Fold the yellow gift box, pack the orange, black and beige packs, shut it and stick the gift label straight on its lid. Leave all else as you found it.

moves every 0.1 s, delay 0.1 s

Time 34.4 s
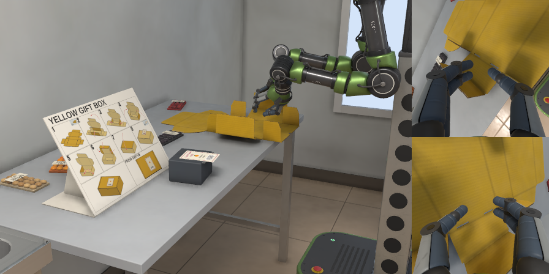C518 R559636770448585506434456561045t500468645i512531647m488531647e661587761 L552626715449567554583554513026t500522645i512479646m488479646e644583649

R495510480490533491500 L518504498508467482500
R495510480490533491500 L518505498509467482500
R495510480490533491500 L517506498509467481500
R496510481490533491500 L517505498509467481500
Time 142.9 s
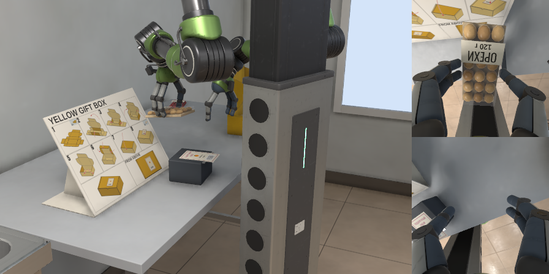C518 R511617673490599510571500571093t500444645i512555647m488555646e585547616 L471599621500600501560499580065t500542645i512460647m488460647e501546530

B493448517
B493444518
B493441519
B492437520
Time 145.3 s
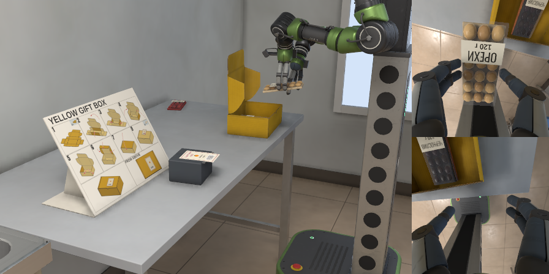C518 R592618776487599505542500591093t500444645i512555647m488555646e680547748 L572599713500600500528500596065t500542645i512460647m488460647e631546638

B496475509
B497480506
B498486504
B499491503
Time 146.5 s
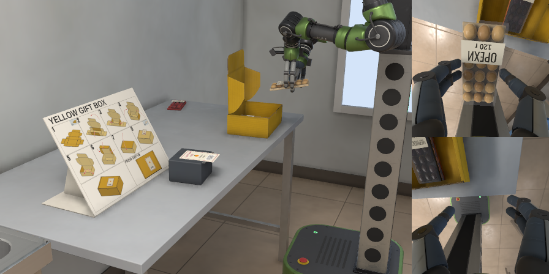C518 R596617785487599505539500592093t500444645i512555647m488555646e686547761 L579599722500600501525500597065t500542645i512460647m488460647e641546649

R500511500e500511500 L500510500e500511500
R500520500e500520500 L500520499e500519500
R500528500e500526500 L500527500e500526500
R500531500e500528500 L500531500e500528500
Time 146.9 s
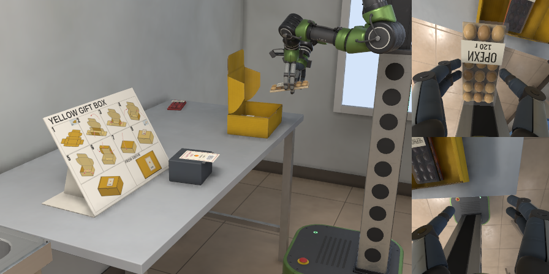C518 R597620786487599505539500592093t500444645i512555647m488555646e686549761 L579602722500600500525500597065t500542645i512460647m488460647e641548649

R500529500e500528500 L500529500e500528500
R500523500e501526500 L500522500e500526500
hold
hold
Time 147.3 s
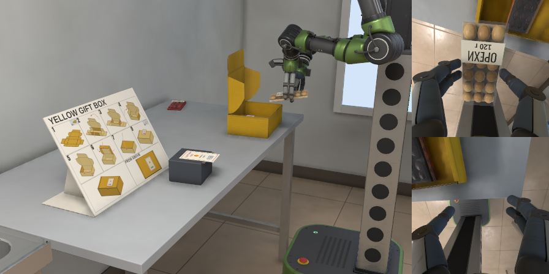C518 R596630786487599505539500592093t500444645i512555647m488555646e686558761 L579611722500600500525500597065t500542645i512460647m488460647e641557650

L501501500
hold
hold
hold
L493504510500501502500
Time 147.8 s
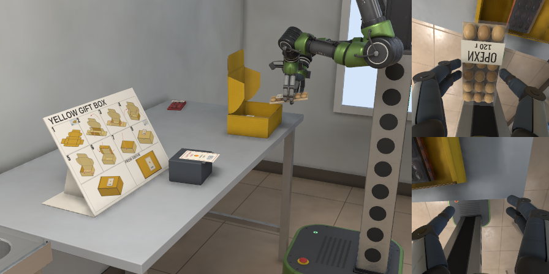C518 R596631786487599505539500592093t500444645i512555647m488555646e686560761 L579612722500600501525500597065t500542645i512460647m488460647e641559649

L485508521501502503500
L476513534501503505500
L470516543502503506500
L465519551502504508500
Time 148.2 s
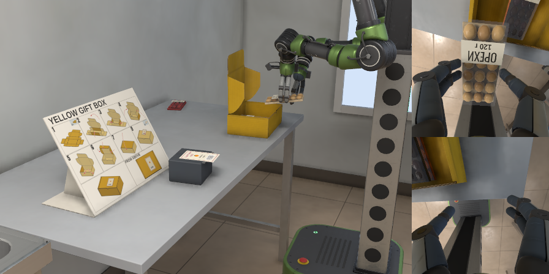C518 R597631785487599505539500592093t500444645i512555647m488555646e686560761 L575615729497600501527500596065t500542645i512460647m488460647e636561651

L462520556503505509500
L462520555503505509500
L465518551503504508500
L472515543503504506500
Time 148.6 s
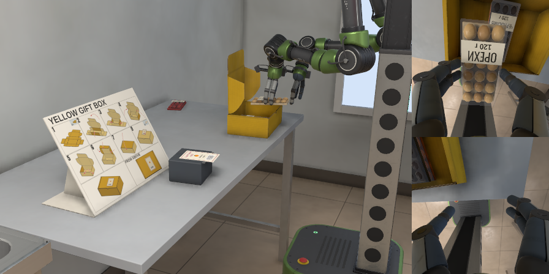C518 R596631786487599505539500592093t500444645i512555647m488555646e686560761 L562622746488599504532500595065t500542645i512460647m488460647e622567661

L478511535502503505500
L486507522
L493503511501501502500
hold
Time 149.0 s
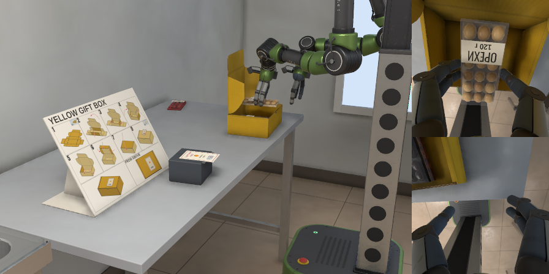C518 R596631786487599505539500592093t500444645i512555647m488555646e686560761 L555626757483598506534500594065t500542645i512460647m488460647e614569670

hold
L501499500
hold
L500500500
L495505503
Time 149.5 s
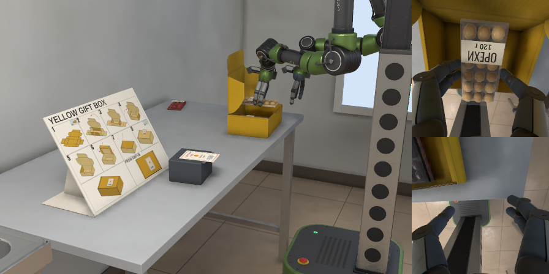C518 R596631786487599505539500592093t500444645i512555647m488555646e686560761 L555626757483598507535500594065t500542645i512460647m488460647e613569671

L491512505500501500500
L489521506
L490527506
L492531504t500486499m500513497
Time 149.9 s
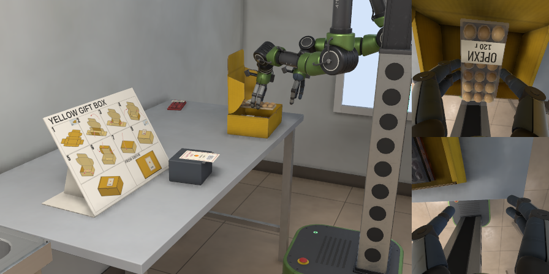C518 R596631786487599505539500592093t500444645i512555647m488555646e686560761 L552630759483598506535500594065t500542645i512460647m488460647e612569673

L495531502
L497527501
L499522501
L500514500
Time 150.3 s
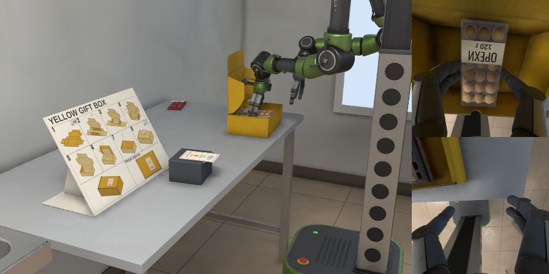C518 R596631786487599505539500592093t500444645i512555647m488555646e686560761 L550640760483598506536500593065t500542645i512460647m488461646e609569675

hold
hold
hold
hold
R493493497504494501500t500509500i500492500m500491500 Lt500493500i500505500m500506500
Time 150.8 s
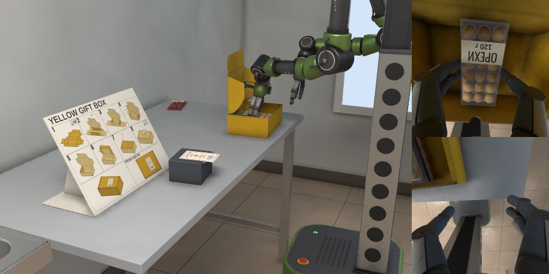C518 R596631786487599505539500592093t500444645i512555647m488555646e686560761 L550642760483598507536500593065t500542645i512460647m488461646e609569676

R484485493508488503500t500513500i500488500m500487500 L500500499t500499500i500500501m500500501
R475477489512482505500t500513500i500488500m500487500 Lt500501500i500498500m500499500
R470472487515479506500t500512500i500488500m500488500 L501498499t500503500i500497500m500498500
R467470486517477506500t500502500i500498500m500498500 L503487498t500504500i500497500m500497500
